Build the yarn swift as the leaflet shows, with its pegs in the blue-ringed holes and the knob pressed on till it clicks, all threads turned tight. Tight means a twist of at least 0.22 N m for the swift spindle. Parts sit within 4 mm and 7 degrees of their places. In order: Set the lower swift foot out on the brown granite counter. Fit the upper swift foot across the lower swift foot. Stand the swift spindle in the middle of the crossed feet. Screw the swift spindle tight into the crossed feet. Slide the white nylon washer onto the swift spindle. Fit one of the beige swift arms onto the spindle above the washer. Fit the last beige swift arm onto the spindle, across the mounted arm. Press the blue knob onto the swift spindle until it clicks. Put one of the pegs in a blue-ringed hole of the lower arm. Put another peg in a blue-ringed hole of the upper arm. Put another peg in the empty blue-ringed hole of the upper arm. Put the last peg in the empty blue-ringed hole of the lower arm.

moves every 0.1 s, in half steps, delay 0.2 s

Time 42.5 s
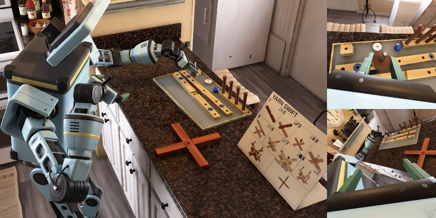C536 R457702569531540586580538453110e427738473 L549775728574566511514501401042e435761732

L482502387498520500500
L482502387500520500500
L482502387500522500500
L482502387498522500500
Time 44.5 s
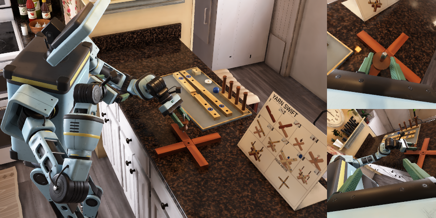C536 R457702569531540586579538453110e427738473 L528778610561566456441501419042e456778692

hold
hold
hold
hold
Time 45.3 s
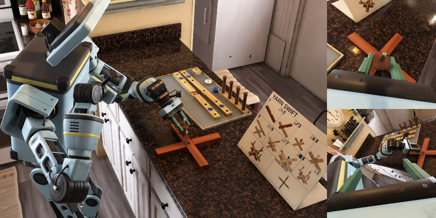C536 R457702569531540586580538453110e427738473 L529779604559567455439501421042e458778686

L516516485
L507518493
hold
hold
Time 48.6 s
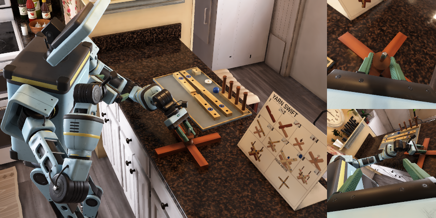C536 R457702569531540586579538453110e427738473 L535788599559567455438502422042e458780681

hold
hold
L500502500503502506500
L500502500508502511500
L500502500513500516500
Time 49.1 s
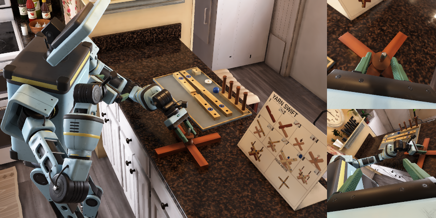C536 R457702569531540586580538453110e427738473 L535788599559568455437503422052e459780681

L498506500518500521500
L498506500519500525500
L496506501521500527500
L496506503523500528500
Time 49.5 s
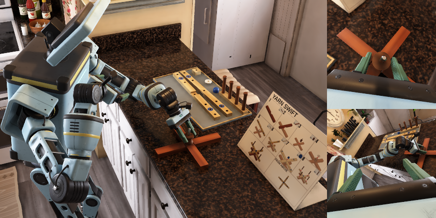C536 R457702569531540586580538453110e427738473 L535789599549579463437503423052e463776677

L498502502523500528500
L498502502521500529500
L496504501521502529500
L494504501521502529500e530446462
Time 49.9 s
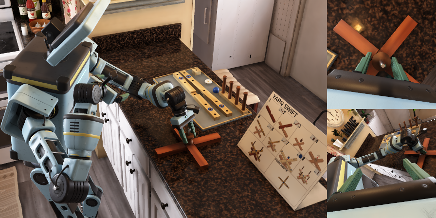C536 R457702569531540586579538453110e427738473 L534790600531592477436502423052e470768669

L496500503521500527500
L497498505520500523500
L496500503518500519500e514458463
L498500500513500514500
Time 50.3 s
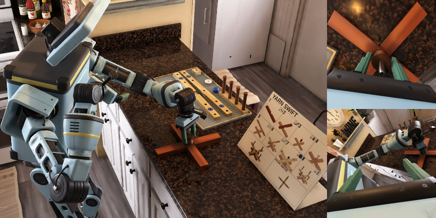C536 R457702569531540586580538453110e427738473 L533791600511599492436501423052e476757660

L498500502508500511500e509470480
L498502502505500507500
hold
hold
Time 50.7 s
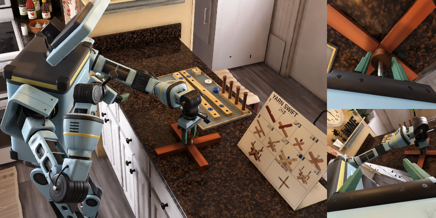C536 R457702569531540586580538453110e427738473 L533791601500600501436501423052e478749654

hold
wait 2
L498500502
L498500502500500500460
L498500502500500500460
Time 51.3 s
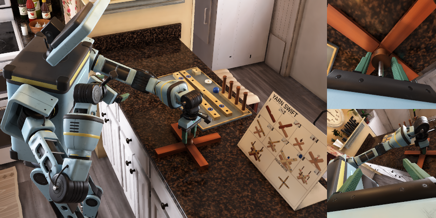C536 R457702569531540586579538453110e427738473 L533791600500600501436501423052e479748653

L498500502500500500460
L500500500500500500490
L500500500500506500490
L500502500500542500490
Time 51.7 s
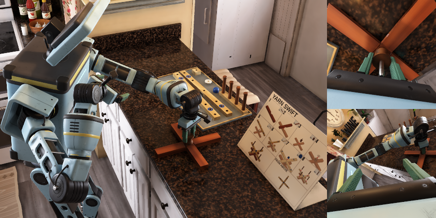C536 R457702569531540586579538453110e427738473 L533791601500600501436501424043e479749654

L500504500500580502500
L500506500498596502500
L500508500498600502500
L498510500499600504500
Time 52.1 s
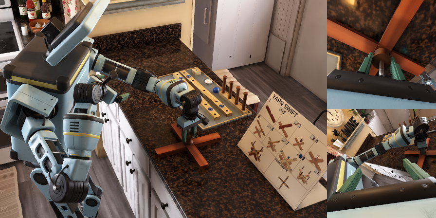C536 R457702569531540586580538453110e427738473 L533791601500600501416501446042e479747655

L498510500501600504500
L498510500501600504500e502500502
L498510500501600504500
L498510500501600504500
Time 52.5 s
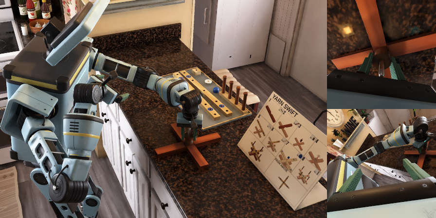C536 R457702569531540586579538453110e427738473 L533791601501600501402501517042e480745656

L496510501501602504500
L496510501501600504500
L496510501501600504500
L496510501501602504500
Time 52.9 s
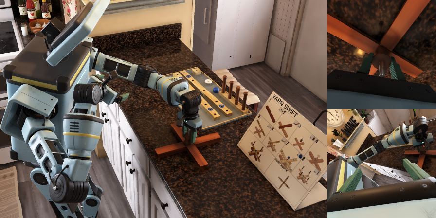C536 R457702569531540586579538453110e427739473 L533791601501600500440501580042e481743658

L496510503503602504500
L496510503503602504500e500500498
L496510503503594504500
L496510503502558502500
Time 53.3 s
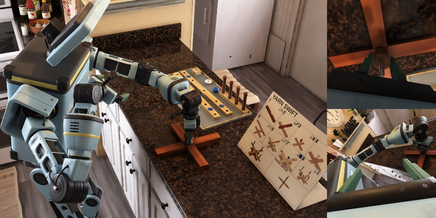C536 R457702569531540586579538453110e427739473 L533791601501600500510500599042e482740658

L496510503502522502500
hold
hold
L500500500500500500500
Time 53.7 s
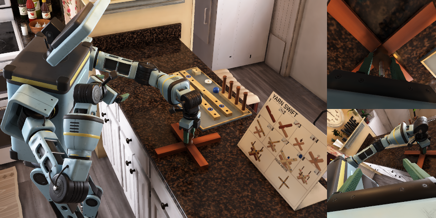C536 R457702569531540586579538453110e427738473 L533791601500600500553500585042e482740658

hold
hold
hold
L500500500500500500510
hold
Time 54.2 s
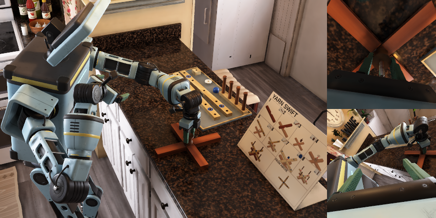C536 R457702569531540586580538453110e427738473 L533791601500600500553500585042e482740658

hold
hold
L500502500500496500500
L498504502502460500500
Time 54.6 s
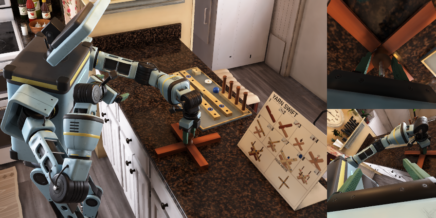C536 R457702569531540586580538453110e427738473 L533791601500600500553500585052e482740658

L496506503502418500500
L496504503500394500500
L498500502500388498500
L500498500502390498500
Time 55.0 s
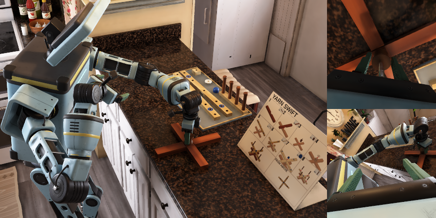C536 R457702569531540586580538453110e427738473 L533792601500600501515499599052e482740658

L500498500502388500500e494512491
L500500500500388498500
L500500500500388498500
L500502500502388498500
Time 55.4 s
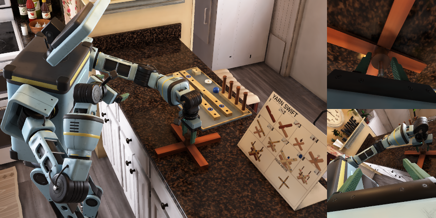C536 R457702569531540586580538453110e427738473 L533791601500600501437499578052e481742657

L500500498502388498500
L500500498502388498500
L500500500500388498500e495518493
L500502500500390498500
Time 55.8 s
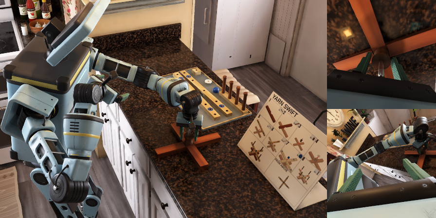C536 R457702569531540586580538453110e427738473 L533791601500600501400500506052e480745656

L498502500500388500500
L500500500502388498500
L500502500502388498500
L500500500502388498500e492516487
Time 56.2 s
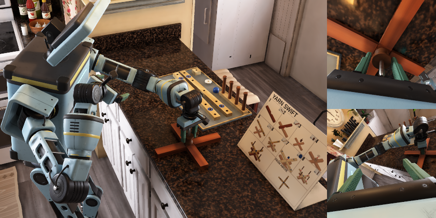C536 R457702569531540586580538453110e427738473 L533791601500600500428500430052e479748655

L500500500502390498500
L500502500502390500500
L500500500500388498500
L500500500502388498500
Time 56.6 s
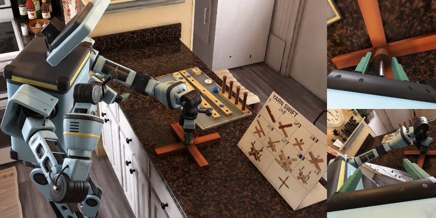C536 R457702569531540586580538453110e427738473 L533791601500600501504501400052e478751653

L498500500502388498500e489516484
L500500500502388498500
L500502500502388500500
L500500500502388500500
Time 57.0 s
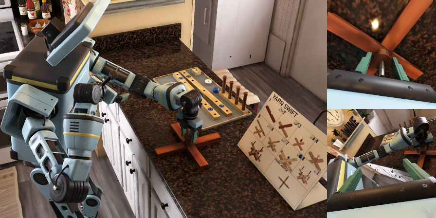C536 R457702569531540586580538453110e427738473 L532791601500600501576500436052e476753650

L500500500502388498500
L500502500502388498500e489518482
L498500498502392498500
L498500500500428498500
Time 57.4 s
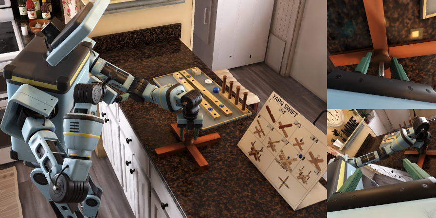C536 R457702569531540586580538453110e427738473 L533791601500600501599500514052e474755647

L500498500500470498500
hold
hold
hold
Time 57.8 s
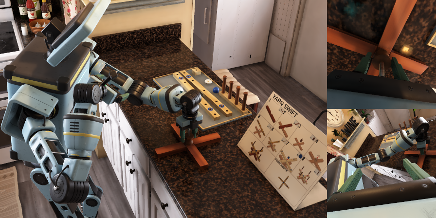C536 R457702569531540586580538453110e427738473 L532791601500600501584500554052e472758644

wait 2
L502498498
hold
L500500498
hold
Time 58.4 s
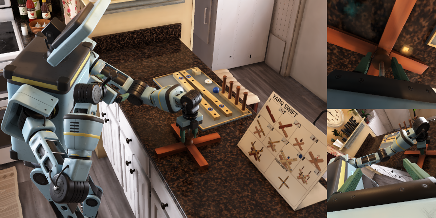C536 R457702569531540586580538453110e427738473 L533791601500600501584500554052e473758644

hold
L500500502500498500460
L500500502500498500460
L500500500500500500460
L500500500500500500490
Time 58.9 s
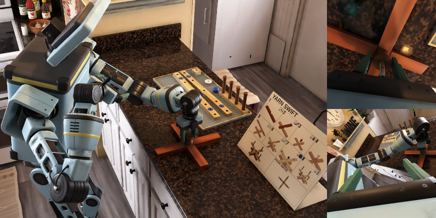C536 R457702569531540586580538453110e427738473 L532791601500600501584499554048e473758644

L500500498500518500490
L500502498500560502490e517478529
L502504500500596502500e531460549
L500506502498610502500e531454551
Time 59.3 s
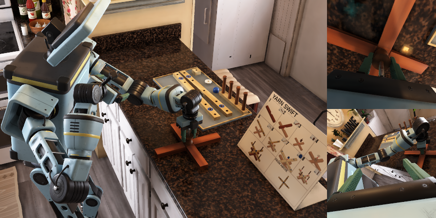C536 R457702569531540586580538453110e427738473 L533791601500600501587499550043e473758645

L500508502498612502500
L500510502499612504500
L500510502501614504500
L498510502501614504500
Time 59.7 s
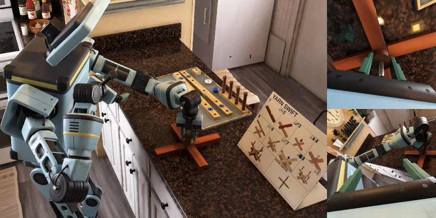C536 R457702569531540586580538453110e427738473 L533791600501600501597499477043e478750654

L498510502501612504500
L498510502501612504500
L498510502500614502500
L499510504500612502500
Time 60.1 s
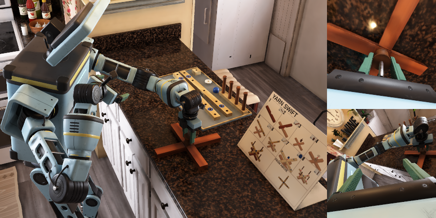C536 R457702569531540586579538453110e427739473 L533791600500600500548500412043e480746656

L499510504502612502500
L499510504502612502500
L499510504501614504500
L499510504501612504500
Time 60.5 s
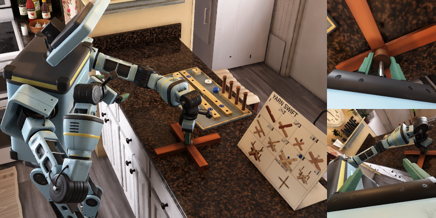C536 R457702569531540586579538453110e427739473 L533791600501600500467500406043e481743657

L501510504500612502500e500500502
L501510504500614502500
L501510504501614504500
L501510504501612504500
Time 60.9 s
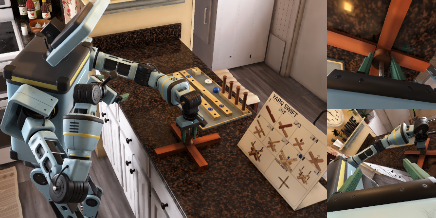C536 R457702569531540586579538453110e427739473 L532791600501600501408501462043e482741658

L501510506501612504500
L501510506501612504500
L501510506501612504500
L501510506501612504500
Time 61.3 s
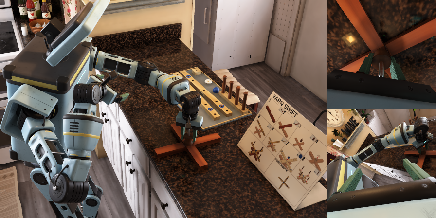C536 R457702569531540586580538453110e427738473 L532791600501600500410501543043e482739658

L501510504501612504500
L501510504502614502500
L503510504502612502500
L503510504502612502500e499502496
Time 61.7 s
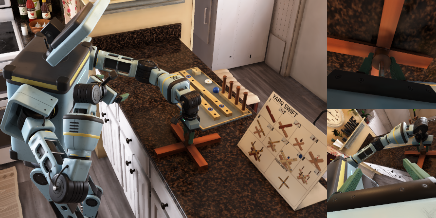C536 R457702569531540586580538453110e427738473 L532791600500600500472500596043e483737659

L503510504502594502500e499506496
L503510504502552502500e500504498
Le500502498
hold
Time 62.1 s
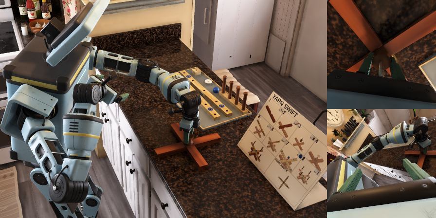C536 R457702569531540586580538453110e427738473 L532791600500600500548500588043e483736659

hold
L502502500500500500500
hold
hold
hold
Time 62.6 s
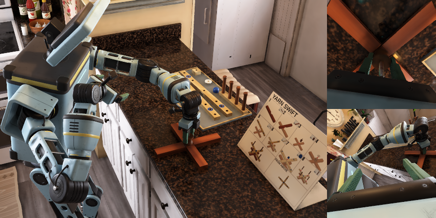C536 R457702569531540586580538453110e427739473 L532791600500600500554500584043e483736659

L500500500
hold
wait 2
L500500500500500500510
hold
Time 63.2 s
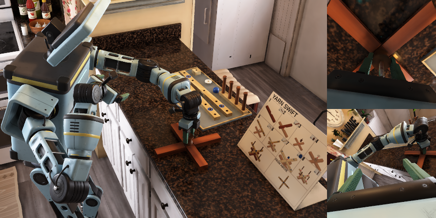C536 R457702569531540586580538453110e427738473 L532791600500600500554500584043e483736659

hold
hold
L500502500500496500500
L500504500502458500500
L500506502502416500500
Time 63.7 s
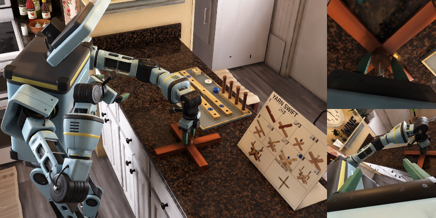C536 R457702569531540586580538453110e427738473 L532791600500600500554500584053e483736659

L500504502500394498500
L500500502500388498500
L500498500502388498500
L498498500502388500500
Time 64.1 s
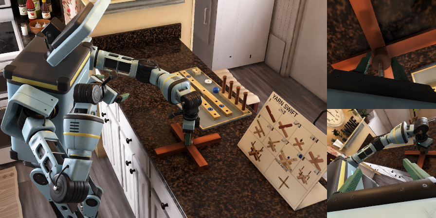C536 R457702569531540586580538453110e427738473 L533792601500600501506499600053e483737659

L500498500500388498500
L500500500500388498500
L500502500502388498500
L500500500502390498500e497514496
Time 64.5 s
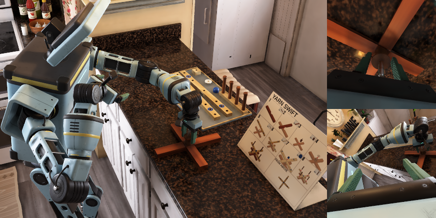C536 R457702569531540586580538453110e427738473 L533791601500600501429499571053e483738659

L500500500500390498500
L500502500500388498500
L500500500502390498500
L500500500502388498500
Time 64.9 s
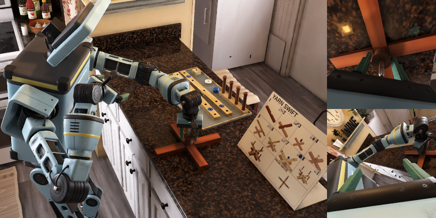C536 R457702569531540586579538453110e427739473 L532791601500600501400500495053e482740658

L500500500500388498500
L500502500500388498500
L500502500502388498500
L500500500502388500500e494516491
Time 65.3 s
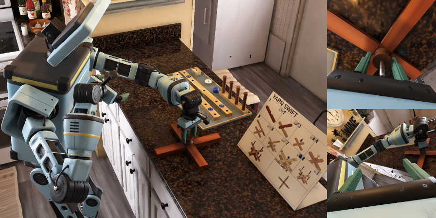C536 R457702569531540586580538453110e427738473 L533791601500600501436500423053e482742658

L500500500502388498500
L498502498502388498500
L500498500500388498500
L500500500500388498500
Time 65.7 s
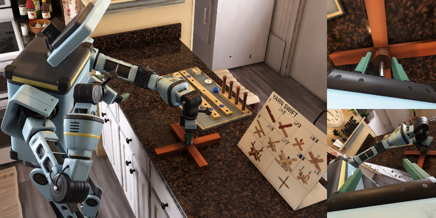C536 R457702569531540586579538453110e427739473 L533792601500600501514501401053e481745656

L500502500502388500500
L500500500502388500500
L500500500502388498500
L500500500502388498500
